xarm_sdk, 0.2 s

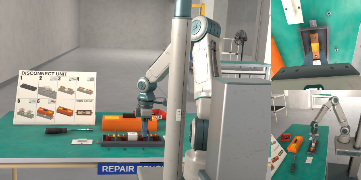R 435 156 896, 0 1 -100, -100 3 0, 23. Base. Camera -860 358 1339, 98 -12 -18, -11 -99 4
arm.set_servo_cartesian([435.0, 156.4, 896.1, 179.9, 0.5, -91.6])
arm.set_gripper_position(180)
base.move(0.0, 0.0, 0.0)

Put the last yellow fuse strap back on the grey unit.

arm.set_servo_cartesian([435.1, 156.3, 892.9, 179.9, 0.4, -91.7])
arm.set_gripper_position(2)
base.move(0.1, 0.0, 0.0)
